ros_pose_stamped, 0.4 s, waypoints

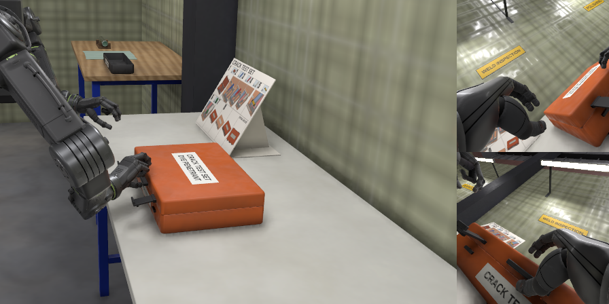R 400 -53 77, 72 53 -45, 36 27 89, 47, tips 13 9 104, 20 69 105, 5 69 105, -8 34 56, -18 33 50. L 360 209 147, 66 -36 -66, -58 32 -75, 24, tips 13 -21 104, 20 -57 105, 5 -58 105, -8 -34 55, -18 -32 50. Base. Camera 148 -1394 607, 32 89 -32, 94 -33 5
right_pose: {position: {x: 0.3999, y: -0.0528, z: 0.0770}, orientation: {x: 0.382, y: 0.762, z: 0.468, w: 0.235}}
right_gripper: {position: 0.0472}
right_thumb: {thumb_x: 0.0126, thumb_y: 0.0094, thumb_z: 0.1044}
right_index: {index_x: 0.0197, index_y: 0.0692, index_z: 0.1054}
right_middle: {middle_x: 0.0055, middle_y: 0.0693, middle_z: 0.1055}
right_ring: {ring_x: -0.0082, ring_y: 0.0340, ring_z: 0.0556}
right_little: {little_x: -0.0183, little_y: 0.0332, little_z: 0.0495}
left_pose: {position: {x: 0.3598, y: 0.2093, z: 0.1467}, orientation: {x: -0.464, y: 0.785, z: -0.353, w: 0.210}}
left_gripper: {position: 0.0242}
left_thumb: {thumb_x: 0.0128, thumb_y: -0.0206, thumb_z: 0.1042}
left_index: {index_x: 0.0197, index_y: -0.0573, index_z: 0.1049}
left_middle: {middle_x: 0.0053, middle_y: -0.0575, middle_z: 0.1049}
left_ring: {ring_x: -0.0084, ring_y: -0.0338, ring_z: 0.0551}
left_little: {little_x: -0.0179, little_y: -0.0325, little_z: 0.0503}
base: {forward: 0.0000, left: 0.0000, turn_left: 0.000}

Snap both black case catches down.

right_pose: {position: {x: 0.3588, y: -0.0853, z: 0.1018}, orientation: {x: 0.413, y: 0.760, z: 0.446, w: 0.231}}
right_gripper: {position: 0.0332}
right_thumb: {thumb_x: 0.0127, thumb_y: 0.0167, thumb_z: 0.1044}
right_index: {index_x: 0.0197, index_y: 0.0611, index_z: 0.1055}
right_middle: {middle_x: 0.0054, middle_y: 0.0612, middle_z: 0.1055}
right_ring: {ring_x: -0.0082, ring_y: 0.0340, ring_z: 0.0557}
right_little: {little_x: -0.0180, little_y: 0.0332, little_z: 0.0493}
left_pose: {position: {x: 0.3626, y: 0.1456, z: 0.1268}, orientation: {x: -0.415, y: 0.801, z: -0.372, w: 0.217}}
left_gripper: {position: 0.0135}
left_thumb: {thumb_x: 0.0128, thumb_y: -0.0268, thumb_z: 0.1042}
left_index: {index_x: 0.0197, index_y: -0.0518, index_z: 0.1049}
left_middle: {middle_x: 0.0053, middle_y: -0.0512, middle_z: 0.1050}
left_ring: {ring_x: -0.0084, ring_y: -0.0338, ring_z: 0.0552}
left_little: {little_x: -0.0174, little_y: -0.0326, little_z: 0.0496}
base: {forward: 0.0001, left: 0.0001, turn_left: 0.000}
